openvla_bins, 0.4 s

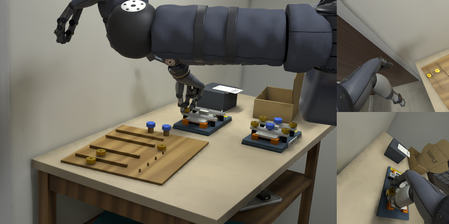R 56 -15 1854, -6 95 30, 64 -20 74, 16, tips 13 30 124, 24 58 125, 6 63 126, -10 43 56, -22 42 51. L -177 -162 1262, -6 96 29, 95 14 -28, 96, tips 15 12 123, 21 -106 124, 4 -106 125, -13 -107 122, -28 -104 102. Base. Camera 578, 6 -96 -29

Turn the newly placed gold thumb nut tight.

128 128 128 129 127 128 0 125 128 128 128 128 128 128 128 128 128 128 128 128 128 128 128 128 128 128 128 128 255 128 128 128 128 128 128 128 128 128 128 128 128 128 128 128 128 128 128
